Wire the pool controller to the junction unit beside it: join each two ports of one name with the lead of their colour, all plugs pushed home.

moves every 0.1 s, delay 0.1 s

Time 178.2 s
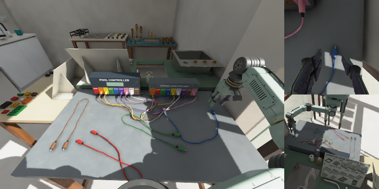C539 R608609363502598518600499492046e587569268

R504513495
R500507500
hold
R500500500
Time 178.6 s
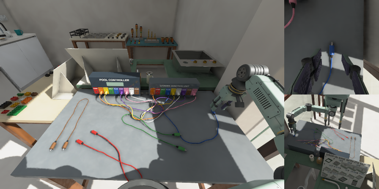C539 R609613360501598519600500492046e588573262

hold
R500501500500500500481
R500506500
R500512500
R501517500500501500500
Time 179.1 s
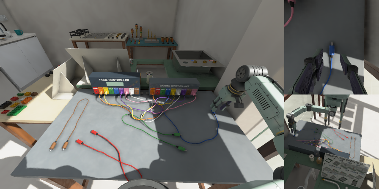C539 R609615360501598519600500492035e588574262

R500519500
R500518500
R500514500
R500510499
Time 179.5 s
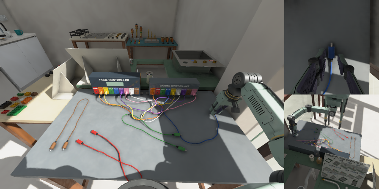C539 R609623360502598519600500491027e589578262

R500505500
R500502500e500497499
R500502500500500500473
hold
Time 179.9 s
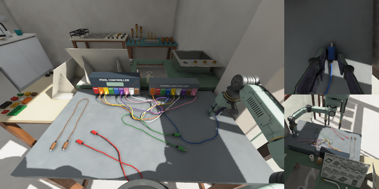C539 R609625360501598519600500491027e589579261

hold
hold
hold
hold
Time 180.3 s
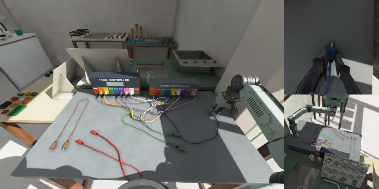C539 R609625360501598519600501491014e589579261

hold
hold
hold
hold
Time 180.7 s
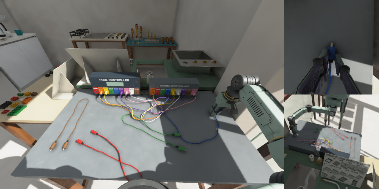C539 R609625360501598519600501491014e589579261

R500491502
R498479504
R493463507
R486454510e495473512
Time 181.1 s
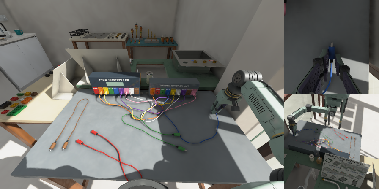C539 R608618361501598519600501491014e589577262

R468461510
R450475509500499500500
R440488507e498492505
R438496505499499500500e498495505
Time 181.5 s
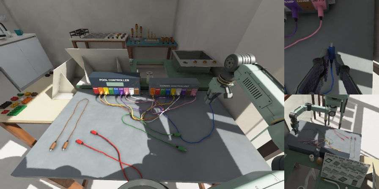C539 R592604366502598520600500492014e587568266

R437500505e497496510
R436501505500499501500e496496513
R437501505500499501500e495496515
R437500505500498501500e493495520
